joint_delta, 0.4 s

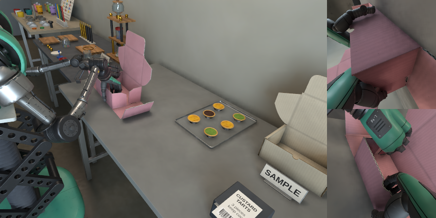R joints 33 13 -37 108 23 -91 11, 465 -11 22, -13 -8 -99, 82 54 -16, 47, tips 15 16 124, 21 79 125, 4 77 125, -13 74 122, -27 76 110. L joints 13 28 -21 114 30 -34 -77, 573 122 70, 91 14 -39, -15 99 0, 0, tips 14 -40 124, 21 -52 125, 4 -53 125, -13 -48 122, -28 -49 110. Torso joints 217. Base. Camera 118 -959 594, 50 68 -54, 82 -56 5

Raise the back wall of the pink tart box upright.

R505495494471504493494494t500505500i500499500m500500501r500500500l500500500 L481491492475473567485500t504473487i499513494m501509496r501504498l500500500 T499 B500500500
